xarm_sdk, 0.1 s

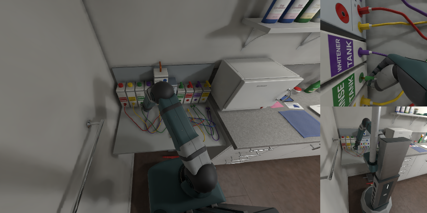R 698 215 901, 78 52 -33, -13 -39 -91, 4, tips 14 33 125, 16 58 126, 6 46 62. Base. Head -10 49. Camera 17 160 1661, 64 -11 -76, -17 -99 0
arm.set_servo_cartesian([698.3, 215.5, 901.5, -110.1, -13.7, -51.3])
arm.set_gripper_position(32)
arm.move_thumb(13.8, 33.3, 124.5)
arm.move_index(16.1, 58.2, 126.3)
arm.move_middle(6.5, 45.5, 62.3)
base.move(0.0, 0.0, 0.0)
head.move(-9.7, 49.3)

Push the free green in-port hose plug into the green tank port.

arm.set_servo_cartesian([702.3, 214.9, 900.3, -110.1, -13.7, -51.3])
arm.set_gripper_position(0)
arm.move_thumb(16.6, 49.4, 119.5)
arm.move_index(18.8, 40.6, 119.5)
arm.move_middle(6.5, 45.6, 62.2)
head.move(-9.8, 49.3)
